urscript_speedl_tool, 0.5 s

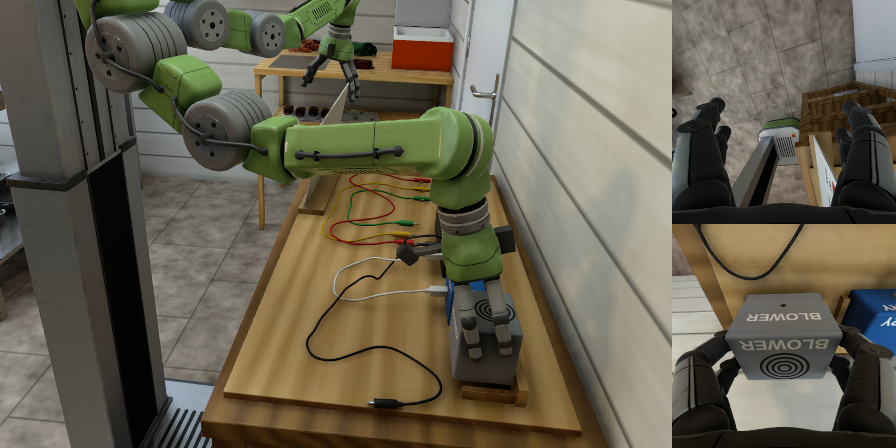R 210 443 617, 29 96 -3, 11 0 99, 90, tips 18 -52 147, 18 53 147, -18 53 147, -18 -52 147. L -3 366 1618, -12 98 15, 91 17 -37, 126, tips 18 74 147, 18 -74 147, -18 -74 147, -18 74 147. Base. Camera 535, 1 44 90, 100 -3 0

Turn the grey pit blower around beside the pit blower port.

speedl(in_tool([0.009, -0.001, 0.037, 0.00, 0.00, 0.00]), a=5) # right
rq_move(103) # right
set_thumb([0.000, 0.000, 0.000]) # right
set_index([0.000, 0.000, 0.000]) # right
set_middle([0.000, 0.000, 0.000]) # right
set_ring([0.000, 0.000, 0.000]) # right
speedl(in_tool([0.000, 0.000, 0.000, 0.00, 0.00, 0.00]), a=5) # left
rq_move(0) # left
set_thumb([0.000, 0.000, 0.000]) # left
set_index([0.000, 0.000, 0.000]) # left
set_middle([0.000, 0.000, 0.000]) # left
set_ring([0.000, 0.000, 0.000]) # left
set_base([0.000, 0.000, 0.000])
